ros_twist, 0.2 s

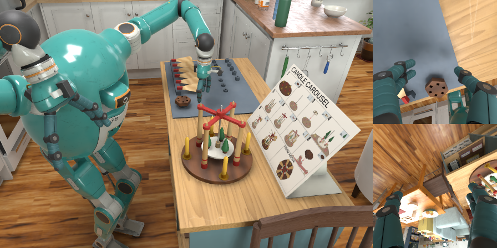R 333 -387 339, 34 0 -94, 0 100 0, 126, tips 0 -75 146, 12 74 147, -12 74 147. L 379 307 83, 0 -2 -100, 5 -100 2, 77, tips 0 48 146, 12 -46 147, -12 -47 146. Base. Camera 706 -739 728, -29 75 -60, 93 36 1

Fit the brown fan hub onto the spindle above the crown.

right_twist: {linear: {x: 0.000, y: 0.000, z: 0.000}, angular: {x: 0.00, y: 0.00, z: 0.00}}
right_gripper: {position: 0.126}
right_thumb: {thumb_x: 0.000, thumb_y: 0.000, thumb_z: 0.000}
right_index: {index_x: 0.000, index_y: 0.000, index_z: 0.000}
right_middle: {middle_x: 0.000, middle_y: 0.000, middle_z: 0.000}
left_twist: {linear: {x: 0.000, y: 0.000, z: 0.000}, angular: {x: 0.00, y: 0.00, z: 0.00}}
left_gripper: {position: 0.078}
left_thumb: {thumb_x: 0.000, thumb_y: 0.000, thumb_z: 0.000}
left_index: {index_x: 0.000, index_y: 0.000, index_z: 0.000}
left_middle: {middle_x: 0.000, middle_y: 0.000, middle_z: 0.000}
cmd_vel: {linear: {x: 0.054, y: -0.160}, angular: {z: 0.43}}
